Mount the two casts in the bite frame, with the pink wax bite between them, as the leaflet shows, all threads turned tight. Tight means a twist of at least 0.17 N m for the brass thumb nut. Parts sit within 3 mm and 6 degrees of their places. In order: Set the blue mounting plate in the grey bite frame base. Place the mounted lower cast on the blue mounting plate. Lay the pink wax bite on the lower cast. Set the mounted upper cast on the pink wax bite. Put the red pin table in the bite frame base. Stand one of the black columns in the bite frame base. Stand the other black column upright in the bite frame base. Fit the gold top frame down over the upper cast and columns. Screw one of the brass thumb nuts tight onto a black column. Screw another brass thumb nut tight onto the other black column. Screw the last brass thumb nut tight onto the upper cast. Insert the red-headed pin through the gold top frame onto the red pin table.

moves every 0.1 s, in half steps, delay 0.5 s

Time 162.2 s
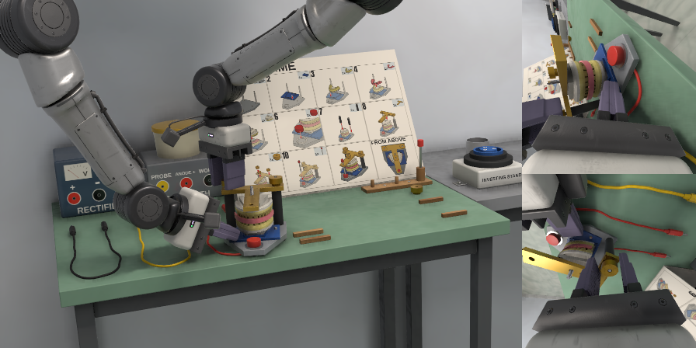C516 R478601597500600500431500572033e542513569 L481618579576548545459588475000e416520546

R501502502500382500500
R500502500499382498500e512526586
R501500502499380498500
R501500502498380501500
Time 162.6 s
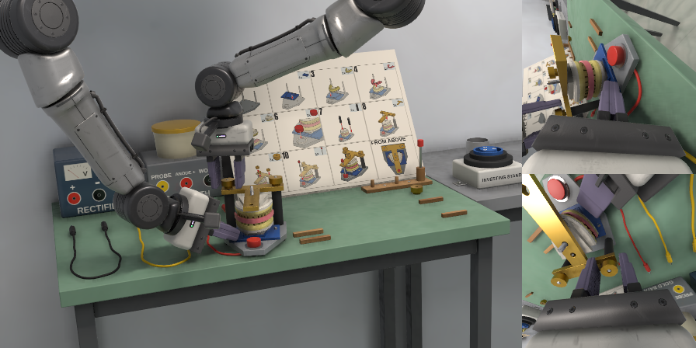C516 R479601597500600500400500492033e552521584 L481618579576548545459588475000e416520546

R502500499498382501500
R500500500500382500500e486510585
R500500500500380500500
R501500502499380498500
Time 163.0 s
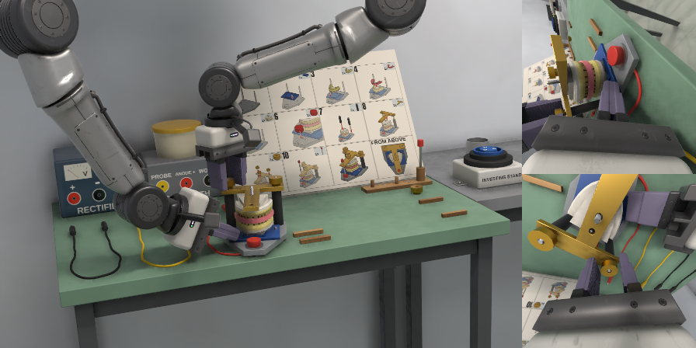C516 R479601597500600501443501418033e555527602 L481618579576548545459588475000e416521546

R502500499499382498500
R498500501500382500500
R500500500500380500500e459494579
R500500500499380498500
